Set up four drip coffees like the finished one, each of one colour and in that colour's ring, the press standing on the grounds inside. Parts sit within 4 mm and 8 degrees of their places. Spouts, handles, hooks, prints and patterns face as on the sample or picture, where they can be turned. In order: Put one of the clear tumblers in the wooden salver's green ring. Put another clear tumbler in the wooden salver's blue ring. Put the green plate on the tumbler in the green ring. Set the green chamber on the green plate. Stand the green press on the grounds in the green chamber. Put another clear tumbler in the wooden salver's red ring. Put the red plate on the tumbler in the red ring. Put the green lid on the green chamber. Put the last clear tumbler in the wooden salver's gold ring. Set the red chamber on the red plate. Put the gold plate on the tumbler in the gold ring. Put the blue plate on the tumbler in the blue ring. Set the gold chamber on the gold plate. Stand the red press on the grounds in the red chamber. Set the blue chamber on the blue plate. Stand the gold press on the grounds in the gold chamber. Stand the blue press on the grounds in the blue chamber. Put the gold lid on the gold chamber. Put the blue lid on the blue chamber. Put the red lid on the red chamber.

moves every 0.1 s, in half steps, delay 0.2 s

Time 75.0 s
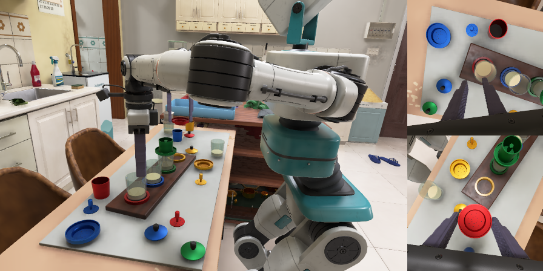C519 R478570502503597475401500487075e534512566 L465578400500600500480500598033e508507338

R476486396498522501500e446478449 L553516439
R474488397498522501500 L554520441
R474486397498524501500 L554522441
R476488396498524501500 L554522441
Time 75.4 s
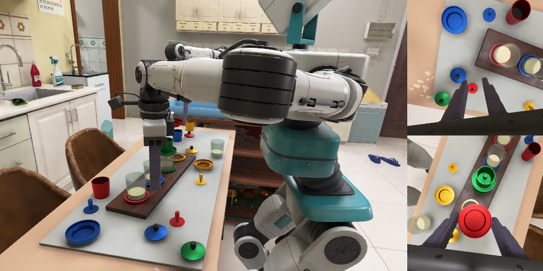C519 R473567479500597475400501504075e521507554 L477581387499600500480500598033e520509325

R475488399501524502500 L552522442
R474486397501522502500 L552524442
R474486397498522501500 L552526444
R477488398498522501500e469478411 L548528449
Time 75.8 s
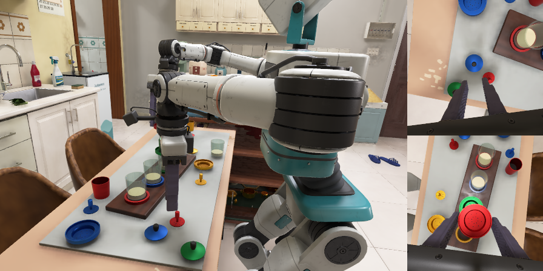C519 R468564457495597475402500521075e510504537 L488586374499600500480500598033e534514314

R477488398499522503500 L541528454
R474490397499522503500 L532526463
R474496397500520500500 L523524475
R476508402500518500500 L512520487
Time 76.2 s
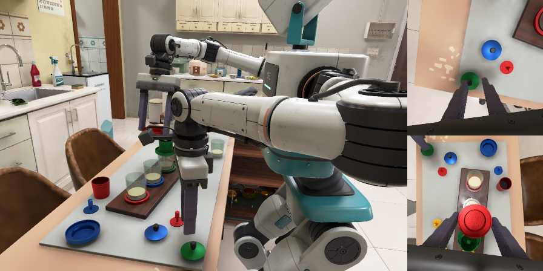C519 R462562434491597476407500537075e504500516 L497592364500600500480500598033e548518309

R479520410499516503500 L506514494
R480538424499514503500 L501506497
R483552440499512503500
R489560462499510503500
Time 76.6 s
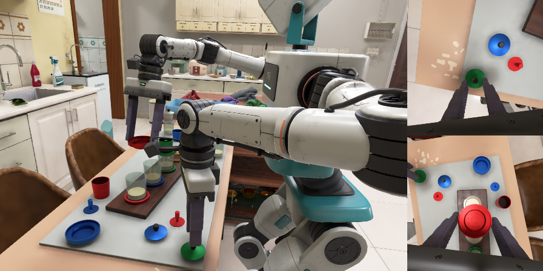C519 R458566414488597478413500549075e503503495 L499595362500600500480500598033e550519308

R495562479498508501500
R499548490500506500500
R499530496500504500500
R500514500
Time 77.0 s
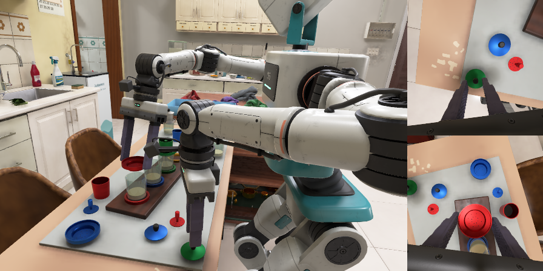C519 R456578408486597478416500554075e503509488 L499595362500600500480500598033e550519308

hold
hold
hold
R500506500 L501512502
